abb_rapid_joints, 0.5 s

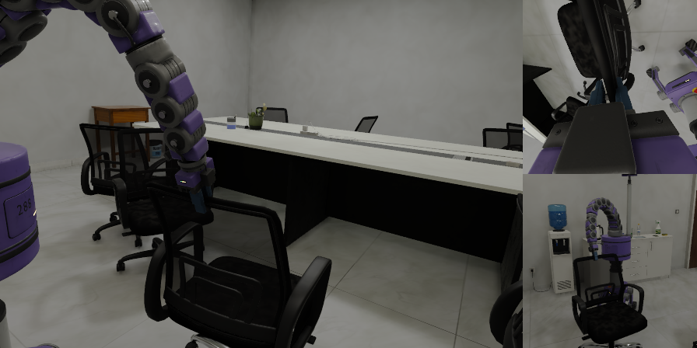R joints 1 16 11 26 16 6 7, 578 5 866, 23 27 -94, -60 -72 -35, 21. Torso joints 102. Base. Camera 513 -842 1182, 24 94 -26, 97 -24 5
MoveAbsJ [0.7,16.3,10.9,25.7,16.1,6.3,6.6], vmax, fine, tool0;
g_MoveTo 21.4;
Set_torso [102.0];
Set_base [0.0,0.0,0.0];

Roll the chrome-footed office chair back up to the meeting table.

MoveAbsJ [0.6,16.3,10.0,25.7,16.6,6.3,7.5], vmax, fine, tool0;
g_MoveTo 0.0;
Set_base [14.2,16.4,0.0];
